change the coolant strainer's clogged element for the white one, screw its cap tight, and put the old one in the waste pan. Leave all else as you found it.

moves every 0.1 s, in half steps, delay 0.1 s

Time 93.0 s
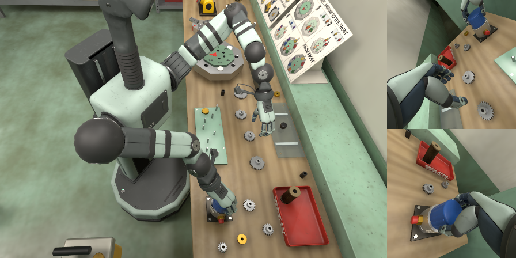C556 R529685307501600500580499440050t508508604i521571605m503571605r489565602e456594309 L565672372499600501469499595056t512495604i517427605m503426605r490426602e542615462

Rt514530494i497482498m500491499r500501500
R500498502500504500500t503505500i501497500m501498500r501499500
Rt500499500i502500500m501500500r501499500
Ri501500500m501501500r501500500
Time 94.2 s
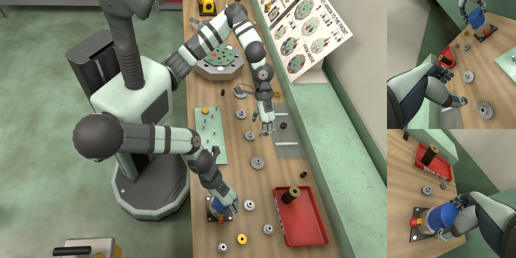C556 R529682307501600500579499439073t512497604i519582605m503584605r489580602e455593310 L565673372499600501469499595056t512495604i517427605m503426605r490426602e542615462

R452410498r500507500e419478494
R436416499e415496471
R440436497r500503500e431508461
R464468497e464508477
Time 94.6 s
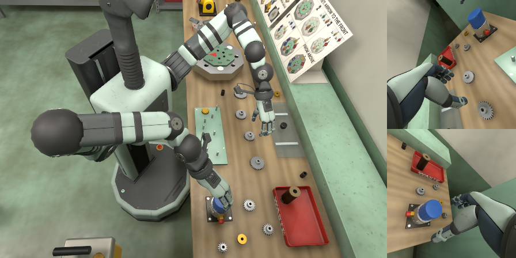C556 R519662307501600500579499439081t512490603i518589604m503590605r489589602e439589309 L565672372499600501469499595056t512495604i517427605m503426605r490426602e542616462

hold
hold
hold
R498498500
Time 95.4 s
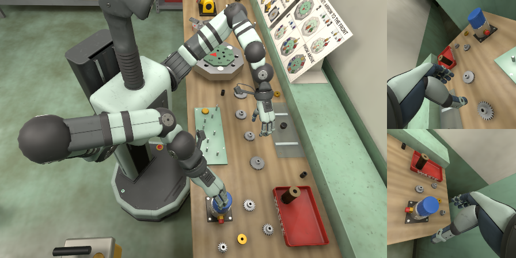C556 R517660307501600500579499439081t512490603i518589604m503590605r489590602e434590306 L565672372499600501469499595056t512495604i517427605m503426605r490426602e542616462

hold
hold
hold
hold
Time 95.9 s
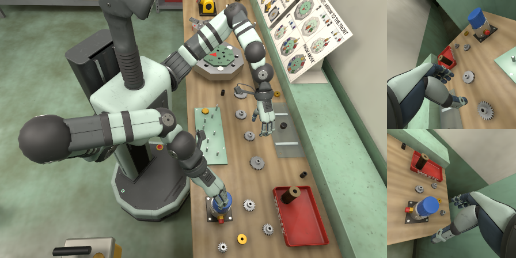C556 R517660307501600500579499439081t512490603i518589604m503590605r489590602e434590306 L565672372499600501469499595056t512495604i517427605m503426605r490426602e542616462

hold
hold
hold
hold
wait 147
done
